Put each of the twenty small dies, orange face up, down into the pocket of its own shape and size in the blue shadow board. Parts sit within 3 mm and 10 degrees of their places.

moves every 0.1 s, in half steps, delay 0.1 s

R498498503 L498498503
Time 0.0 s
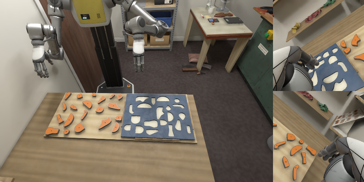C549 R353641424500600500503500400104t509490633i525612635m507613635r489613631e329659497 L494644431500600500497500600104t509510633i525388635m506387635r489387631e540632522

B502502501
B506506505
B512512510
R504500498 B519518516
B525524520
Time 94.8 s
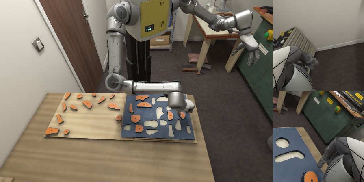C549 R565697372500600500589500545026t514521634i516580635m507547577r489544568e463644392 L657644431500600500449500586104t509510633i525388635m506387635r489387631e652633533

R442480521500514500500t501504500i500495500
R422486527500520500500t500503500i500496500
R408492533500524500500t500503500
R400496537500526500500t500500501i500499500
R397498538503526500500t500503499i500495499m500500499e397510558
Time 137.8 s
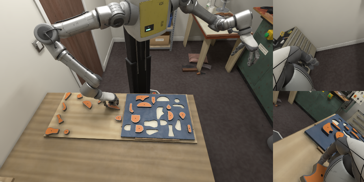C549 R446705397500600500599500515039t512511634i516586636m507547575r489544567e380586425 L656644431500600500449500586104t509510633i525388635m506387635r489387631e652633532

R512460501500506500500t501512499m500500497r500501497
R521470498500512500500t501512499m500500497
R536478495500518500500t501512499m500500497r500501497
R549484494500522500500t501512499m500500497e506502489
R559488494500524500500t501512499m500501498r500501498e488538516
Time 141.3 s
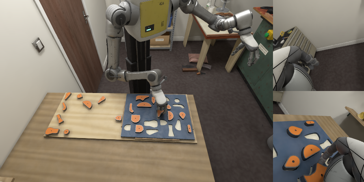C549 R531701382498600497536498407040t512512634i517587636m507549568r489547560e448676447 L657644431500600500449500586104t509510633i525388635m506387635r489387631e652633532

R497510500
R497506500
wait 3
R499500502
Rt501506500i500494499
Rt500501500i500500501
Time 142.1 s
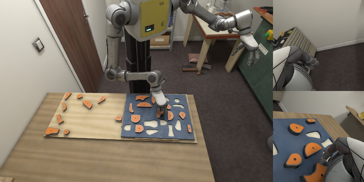C549 R531704382497600497536498407040t512512634i517587636m507549568r489547560e448676448 L656644431500600500449500586104t509510633i525388635m506387635r489387631e652633532

Rt500499500i500501500
hold
Rt500498500i500500499
Rt500498500i500501500
Rt499495500i500504500
Rt499495500
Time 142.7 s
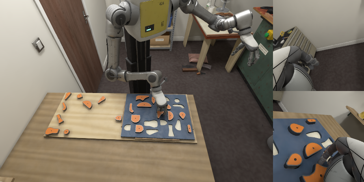C549 R531704382497600497536498407043t512510634i516589635m507549568r489547560e448676448 L657644431500600500449500586104t509510633i525388635m506387635r489387631e652633532

Rt499495500i500502500
hold
R497496500
R497488500
R497476500t500501500i500502500m500499504r500499503
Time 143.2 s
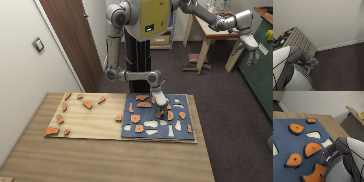C549 R531703382497600497536498407050t511505634i516592636m507549568r489547560e448676448 L657644431500600500449500586104t509510633i525388635m506387635r489387631e652633532

R497468500t500502500m500498507r500499506
R490466503t501503500i500497500m500498512r500497511
R478468506t501506500i500493500
R457474511t502509500i500491500e467492500
R436480515t502510501i500496500
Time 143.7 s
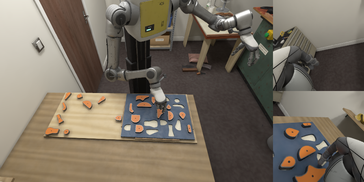C549 R528696383497600497536498407043t512509634i516589636m507547580r489543571e448676447 L657644431500600500449500586104t509510633i525388635m506387635r489387631e652633532

R417486521500498500500t501504500i500497500
R402492524t500502500
R394496528501498498500t500501500
R392498527
R392500527502498501500t499500500i500497500
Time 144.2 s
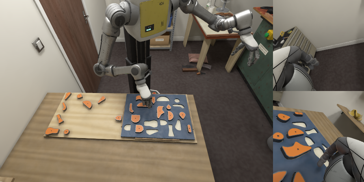C549 R505693389498600497537498407034t513516634i516585636m507547580r489543571e427670456 L656644431500600500449500586104t509510633i525388635m506387635r489387631e652633532

R395500527502498501500t500505499i500492499m500500498r500500498
R394500528t500501500i500500499m500501500r501500500e401430559
R394500528501498498500i500502500m500500501e405422561
R392500527m500500501r500500501e414416565
R395500527e424412565
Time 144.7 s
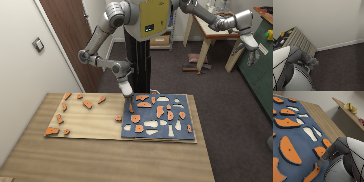C549 R474693397498600498539499408032t513517634i516584635m507547581r490543571e396649477 L656644431500600500449500586104t509510633i525388635m506387635r489387631e652633532

R395500527500498500500e432406564
R394500528e441402563
R394500528500498500500e453402560
R394500528e459400555
R395500527500500500500e467402548
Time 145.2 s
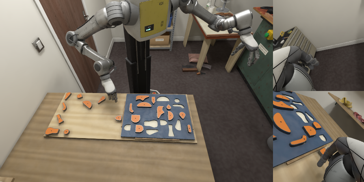C549 R449693404499600499541499409032t513517634i516584636m507547580r489543571e382627490 L656644431500600500449500586104t509510633i525388635m506387635r489387631e652633532

R395500527500498500500e475406541
R400500527e480412533
R409500525e496442539
R414500521502500501500e525500571
R408500523e551542593
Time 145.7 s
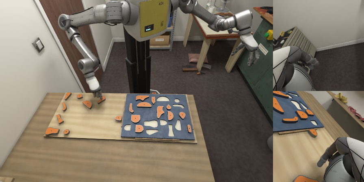C549 R422693410499600499542499409032t513517634i516584636m507547580r489543571e376604501 L656644431500600500449500586104t509510633i525388635m506387635r489387631e652633532

R403500530500498500500e554544585
R399500532e545534561
R398500529502498501500e532524541
R404500525503498500500e519514522
R413504523503498500500e508508509
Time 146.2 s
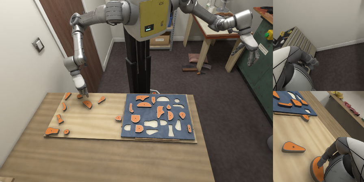C549 R396693417500600499543499410032t513517634i516584636m507547580r489543571e387611520 L656644431500600500449500586104t509510633i525388635m506387635r489387631e652633532

R430508517e508514503
R446510515502498501500e512526501
R464510511e513528500
R480510507e511526498
R491508506
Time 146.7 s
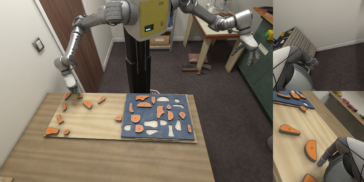C549 R381696421500600500545500411032t513517634i516584636m507547580r489543571e390616521 L656643431500600500449500586104t509510633i525388635m506387635r489387631e652633532

hold
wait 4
R500500500
hold
hold
hold
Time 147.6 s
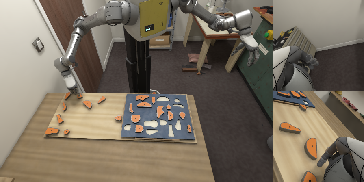C549 R380696421500600500545500411032t513517634i516584636m507547580r489543571e391618521 L656644431500600500449500586104t509510633i525388635m506387635r489387631e652633532

R500516500e514528498
R500532500e530556497
R502538501e535564496
R502534501e534556495
R500528503500502500500e522536494
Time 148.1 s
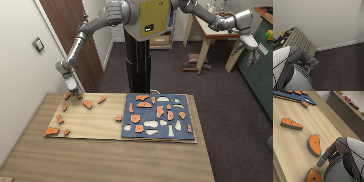C549 R381703421500600500545500410032t513517634i516584636m507547580r489543571e396627520 L656644431500600500449500586104t509510633i525388635m506387635r489387631e652633532

R499518502e510516497
Re502506497
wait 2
Rt501503500i500498500
Rt501506500i500495500
Ri500491500
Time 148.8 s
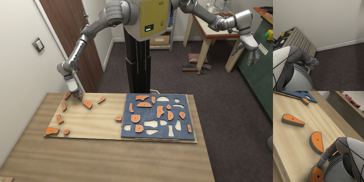C549 R381706421500600500544500410031t513518634i516584636m507547580r489543571e399632519 L656644431500600500449500586104t509510633i525388635m506387635r489387631e652633532

Rt501505500i500495500
Rt501504500i500495500
Rt500500499i500499500
Rt500503499i500495499m500500499r500500499
Rt500507499i501490498m500500497r500500497
Rt501509499m500500496
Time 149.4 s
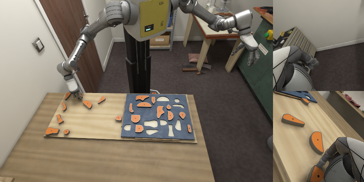C549 R381706421500600500544500410022t514523634i517576635m507547579r489543570e399632519 L656644431500600500449500586104t509510633i525388635m506387635r489387631e652633532

R499492502t501509498i501491498r500500497e504504501
R499484502t501510498i501491498m500500497r500500497e509510502
R500472500t501510498m500500497r500500497e512514504
R503462500t501509498m500500497r500500497e518518503
R512462494t501509498m500500497r500501497e520524500
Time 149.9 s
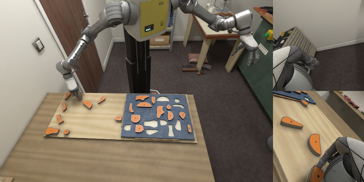C549 R381701421500600500544500410021t514524634i517575635m507547574r489543566e402635520 L656643431500600500449500586104t509510633i525388635m506387635r489387631e652633532

R522470487500504500500t501509499m500500497r500501497e517522498
R539478472500508500500e513522492
R557484460500510500500t501509499m500500497r500501497e516528485
R573492449500512500500e524542475
R580494443500514500500e531552468
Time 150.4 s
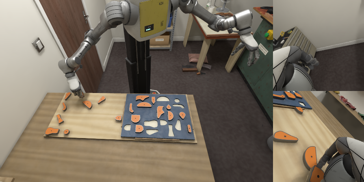C549 R391695414500600500538500408021t514524634i517575635m507547570r489545562e405640518 L656643431500600500449500586104t509510633i525388635m506387635r489387631e652633532

R584496441500514500500t501510498m500501498r500502499e537560460
R586498442498514499500t501510498e538558456
R585498439498514499500t501510498e533552452
R584498441500514500500t501509498m500501500e539554444
R583498442500514500500t501509498e551558438
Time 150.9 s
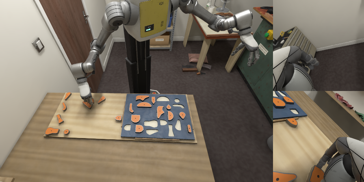C549 R414695397500600500526500403022t514524634i517575635m507548568r489547560e414655508 L656644431500600500449500586104t509510633i525388635m506387635r489387631e652633532

R583500442500514500500t501509498e558558436
R586500442499514502500t501509498e557552433
R586498442499514502500t501509499e535538434
R584498441500514500500e536532432
R584498441498514499500e548534426
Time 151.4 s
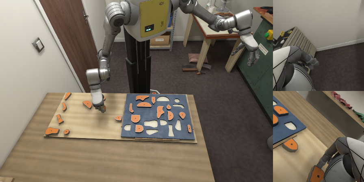C549 R437695381500600500512500401022t514524634i517575635m507549568r489547560e427668490 L656644431500600500449500586104t509510633i525388635m506387635r489387631e652633532

R584498441498514499500e552530427
R584498441500512500500e539522424
R584498441500512500500e533514422
R583500442500514500500e549516424
R577500447500514500500e551512431
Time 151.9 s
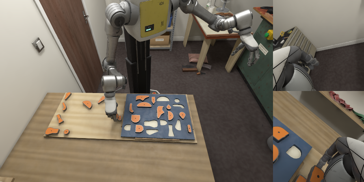C549 R459695364500600500499500400022t514524634i517575635m507549568r489547560e438675470 L656644431500600500449500586104t509510633i525388635m506387635r489387631e652633532

R569502451498512499500e529504437
R553510462497508500500e520502453
R540514473497506500500e527504468
R526516482498504499500
R514516491
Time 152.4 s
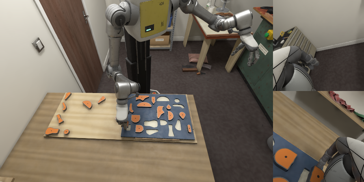C549 R475698353500600500490500400022t514524634i517575635m507549568r489547560e447677456 L656644431500600500449500586104t509510633i525388635m506387635r489387631e652633532

R505512496500502500500
hold
hold
R498498503
hold
R498502503
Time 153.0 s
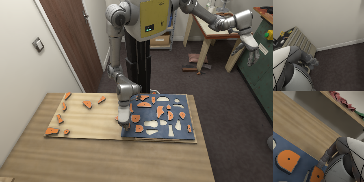C549 R476700352500600500489500401022t514524634i517575635m507549568r489547560e449677455 L656644431500600500449500586104t509510633i525388635m506387635r489387631e652633532

R498508503500500497500
R498510503
R498510503
R499510502
R497510500
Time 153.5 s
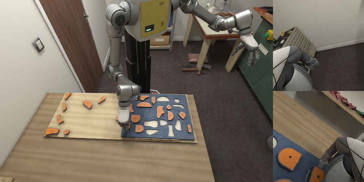C549 R476702353501600500489500401022t514524634i517575635m507549568r489547560e449677457 L656644431500600500449500586104t509510633i525388635m506387635r489387631e652633532

R497506500
hold
hold
Rt500508499i500492499
Rt500503500i500497500
Rt500499500i501500500
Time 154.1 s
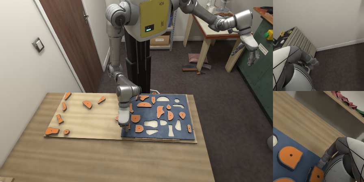C549 R476704353501600500489500401022t514524634i517575635m507549568r489547560e449678457 L656644431500600500449500586104t509510633i525388635m506387635r489387631e652633532

Ri501501500
hold
Rt500499500i500501500
Rt500498500i500503500
Rt499496500i499504500
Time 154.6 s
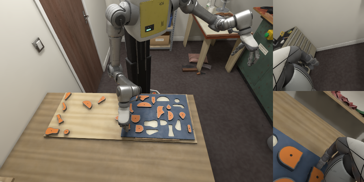C549 R476704353501600500489500401025t514521634i517577636m507549568r489547560e449678457 L656644431500600500449500586104t509510633i525388635m506387635r489387631e652633532

Ri500504500m500499502r500499502
Rt500499500m500499506r500498505
Ri500502500m500498508r500499506
Rm500499508r500499506
Rm500500506r500499505
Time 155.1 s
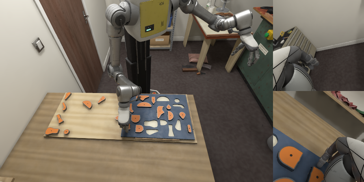C549 R476704353501600500489500401029t513519634i517582636m507547575r489545565e449678457 L656644431500600500449500586104t509510633i525388635m506387635r489387631e652633532

R499492502m500500504r500498504
R499484502r500499503
R499474502r500499502
R496466502t500502500i499499500m500500501
R486466505500502500500t501505500i500495500
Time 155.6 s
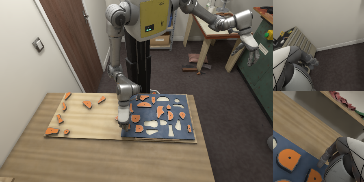C549 R476700353501600500489500401029t513519634i517582636m507547580r489543571e449677457 L656644431500600500449500586104t509510633i525388635m506387635r489387631e652633532

R473470510500504500500t501505500i500494500
R451478519502510501500t501505500i500494500
R431482526501516498500t501504500i500494500
R413488533501520498500t501504500
R400494537500522500500t500502499i500497499
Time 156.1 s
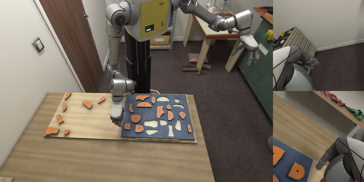C549 R464693357502600500480500402019t514526634i516574636m507547580r489543571e446677459 L656644431500600500449500586104t509510633i525388635m506387635r489387631e652633532

R393498540500524503500t501506498i501493498m500500498r500500498e462492544
R393500540502526501500t500501500i499500500m500501500r500500501
R393500540502524501500t500502500i500497500r500501500
R395500541502524501500t500504499i500495499m500500498r500501498
R393498540499524502500t500499500i500501500m500500501r500500501
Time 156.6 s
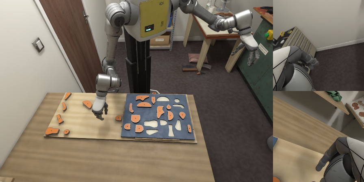C549 R436693368501600500459501409013t515529634i516570635m507547580r489544571e437675471 L656644431500600500449500586104t509510633i525388635m506387635r489387631e652633532

R395500541499524502500r500499501
R393500540500526503500t499497501
R393500540502526501500
R393500540502524501500e471484526
R393498540499524502500e469484524
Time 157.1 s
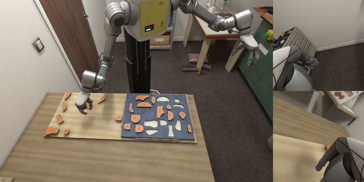C549 R408693378501600500439501420015t515528634i517572635m507547581r489543571e431672480 L656644431500600500449500586104t509510633i525388635m506387635r489387631e652633532

R393498540499526502500e472484521
R395500541502524501500e475486516
R395500541502524501500e476484512
R395500541500524503500
R401500536500524503500
